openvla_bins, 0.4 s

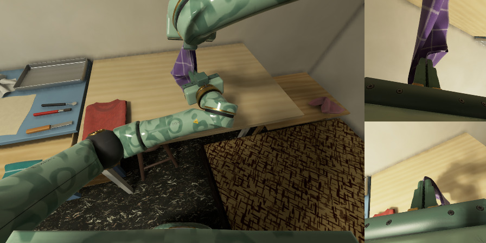R 20 -251 454, -1 -35 93, 100 3 3, 2. L 36 -159 529, -26 -67 70, -94 34 -3, 2. Base. Head 0 54. Camera 1367, 0 -59 -81

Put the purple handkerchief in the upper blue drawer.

132 131 124 117 120 159 0 116 131 122 113 123 166 0 128 128 128 128 128
